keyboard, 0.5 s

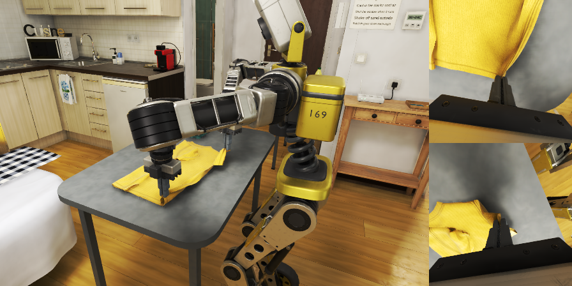R 61 463 992, 0 100 0, 70 0 -71, 3. L -154 500 711, 0 100 0, 89 0 -45, 2. Base. Camera 545, 1 41 91, 100 -2 0

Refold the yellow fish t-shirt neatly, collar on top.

R> a40 r38 w23 q9 x3 L> a19 r15 w10 e1
